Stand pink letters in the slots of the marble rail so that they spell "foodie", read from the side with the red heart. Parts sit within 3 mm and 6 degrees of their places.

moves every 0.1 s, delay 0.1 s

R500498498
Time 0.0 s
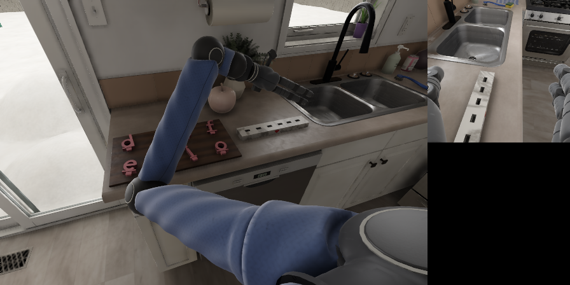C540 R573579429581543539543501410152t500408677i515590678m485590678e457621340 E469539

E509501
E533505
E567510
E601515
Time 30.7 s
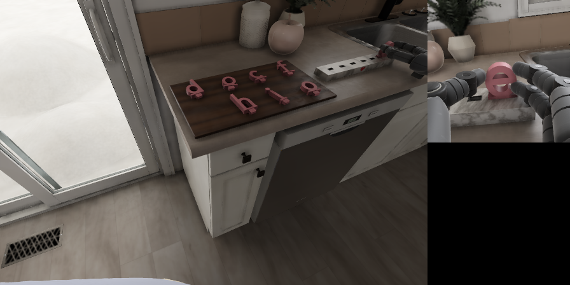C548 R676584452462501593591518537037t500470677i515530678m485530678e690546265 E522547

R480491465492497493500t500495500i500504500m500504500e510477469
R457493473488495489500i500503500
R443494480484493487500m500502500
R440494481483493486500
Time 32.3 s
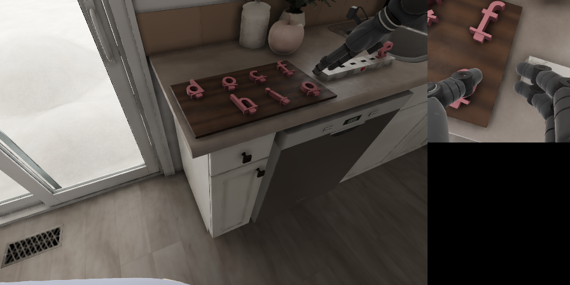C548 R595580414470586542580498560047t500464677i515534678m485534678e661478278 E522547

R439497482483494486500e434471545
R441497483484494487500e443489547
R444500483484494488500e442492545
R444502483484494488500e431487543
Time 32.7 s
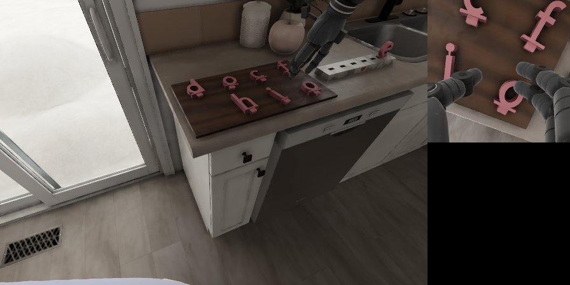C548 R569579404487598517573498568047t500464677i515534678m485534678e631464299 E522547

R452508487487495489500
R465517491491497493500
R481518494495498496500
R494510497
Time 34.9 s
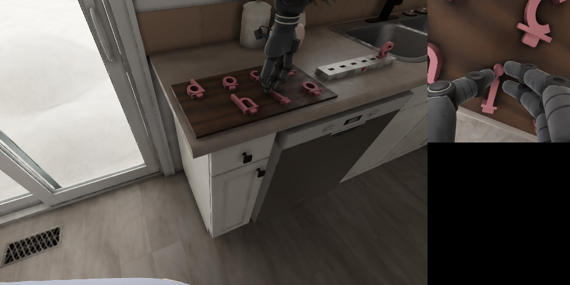C548 R552590399500600500569500573011t500483676i515517678m485517678e611465312 E522547

R499504499t500500501i500500501m500499500
R499503499t500502499i500498499m500499500
Rt500505498i500494498m500497499
R499501500t500509496i500492497m500495498
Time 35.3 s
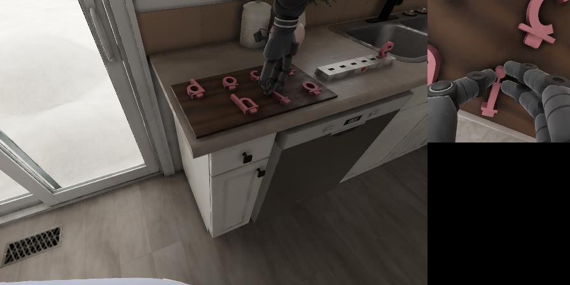C548 R551591399500600500569500573008t500484677i515516678m485515677e612466313 E522547

R499500500
Ri500492497
hold
hold
R499495499
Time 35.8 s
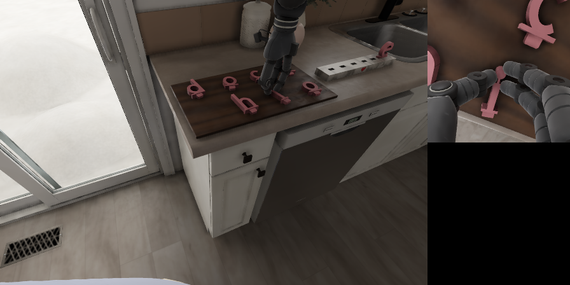C548 R552591399500600500569500573005t500486676i515515678m485513677e612466313 E522547

R500489500
R504475502502500501500
R511464506505501502500
R528465515511502506500
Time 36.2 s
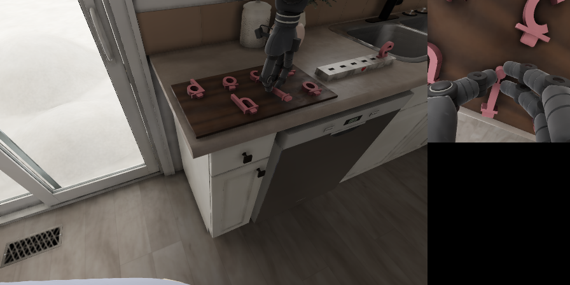C548 R552587399499600501569500573005t500486676i515515678m485513677e613464310 E522547

R543476523516502509500
R554483527519502510500
R554486528520503510500
R553486527521503511500e566527461
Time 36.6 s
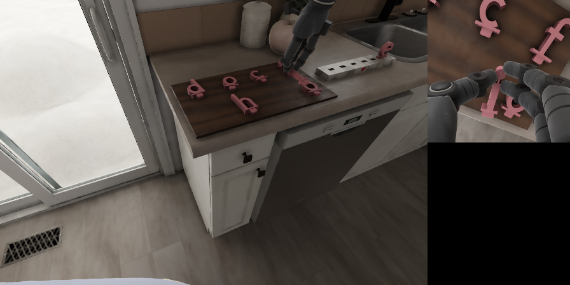C548 R569576409489597521571493570005t500486676i515515678m485513677e633465298 E522547

R554486525521503511500
R555486524521503511500
R556489524522503511500
R557491523522503511500
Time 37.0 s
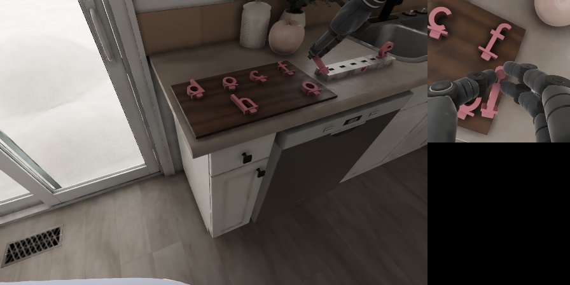C548 R594570422475582551576485563005t500486676i515515678m485513677e664481278 E522547

R559491522522503511500e543539462
R559491521522503511500e528521465
R558492521522503511500e518512473
R557494520522503511500e515515483
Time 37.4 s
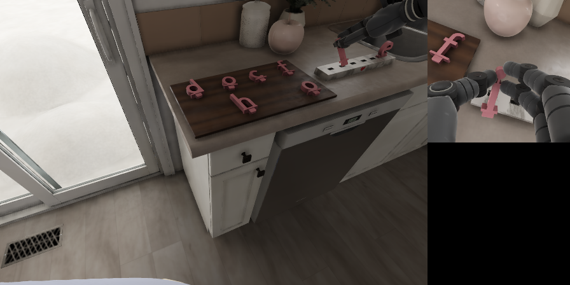C548 R618566432467559573582480554005t500486676i515515678m485513677e675489264 E522547

R559496520523503511500e515523492
R560499520523503512500e516534500
R560500520523503512500e517546507
R556503519522503511500e517555512
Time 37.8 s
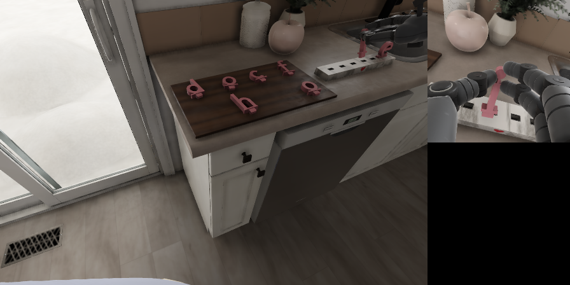C548 R643564442463529588587479544005t500486676i515515678m485513677e681500263 E522547

R552506518520503510500e511554521
R539513515516503508500e508553522
R523520511511502505500e507552517
R511516506507501503500
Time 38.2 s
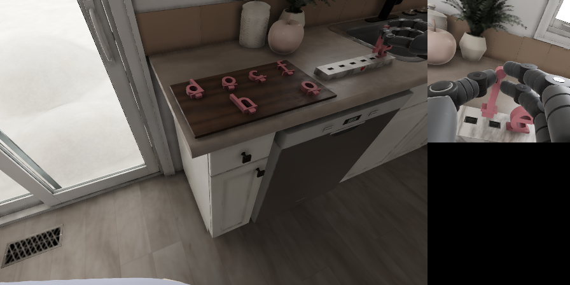C548 R661567448464505593591480537005t500486676i515515678m485513677e684514268 E522547

R503507501
hold
hold
hold
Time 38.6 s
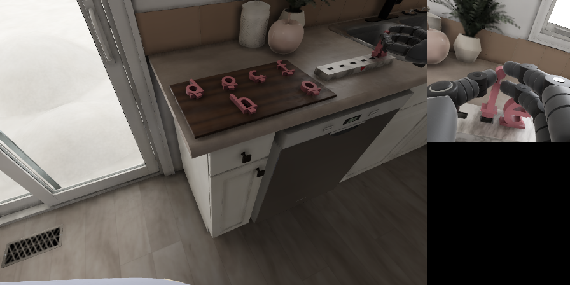C548 R664571450464499593592480535005t500486676i515515678m485513677e685523271 E522547

R500500501501501500500
R500501501
R499502500
R498502499
